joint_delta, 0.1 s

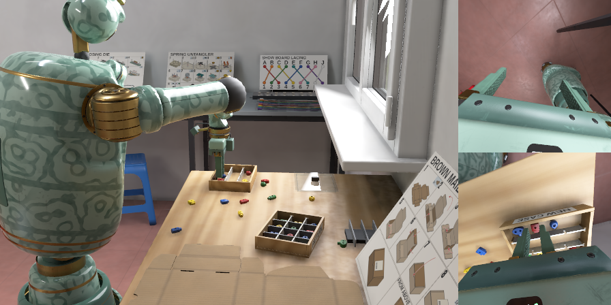R joints 105 -1 -113 69 -103 83 -92, 537 34 41, 0 0 -100, 70 72 0, 20. L joints 107 94 -94 132 126 -110 73, 347 403 131, 0 0 -100, 0 -100 0, 110. Torso joints 241. Base. Camera -311 -1260 574, 54 79 -29, 82 -57 -1

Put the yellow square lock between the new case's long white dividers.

R542546514603494515617500 L500500500500500500500500 B500500500
